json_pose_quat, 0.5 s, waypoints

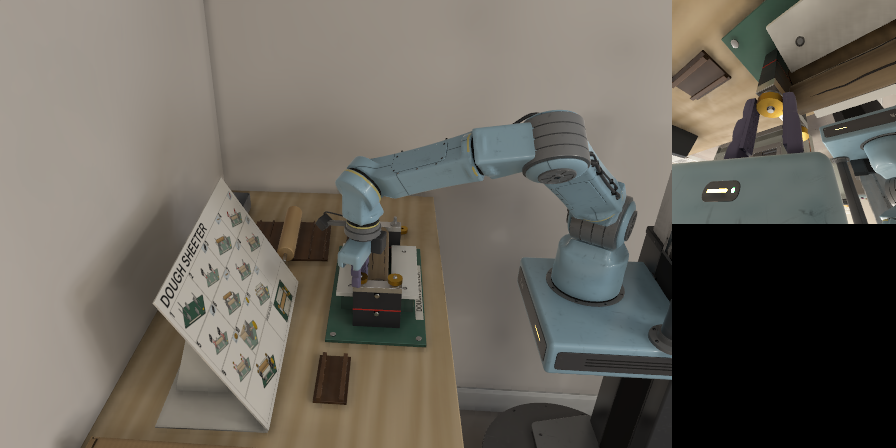R 559 177 125, 0 0 -100, -30 -95 0, 28. Base. Camera 521 1126 783, 8 -86 -50, -100 -9 -1
{"arm": {"position": [0.559, 0.177, 0.125], "rotation": [0.001, -0.988, 0.151, 0.002], "gripper": 0.028}, "base": [0.000, 0.000, 0.000]}

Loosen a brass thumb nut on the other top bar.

{"arm": {"position": [0.572, 0.179, 0.124], "rotation": [0.000, -0.935, -0.356, 0.001], "gripper": 0.019}}
